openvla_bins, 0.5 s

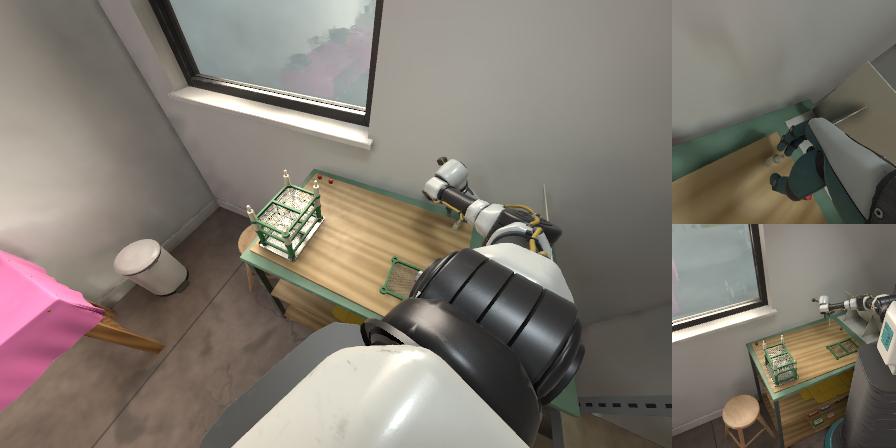R 458 -51 856, 0 62 79, 100 -6 5, 33, tips 15 22 124, 24 71 125, 6 71 125, -10 40 66, -21 39 59. Base. Head -40 52. Camera 754, 0 -62 -78

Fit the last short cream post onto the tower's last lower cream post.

145 140 130 128 132 133 89 128 128 128 128 128 128 128 128 128 128 128 128 128 128 128 128 128 128 128 128
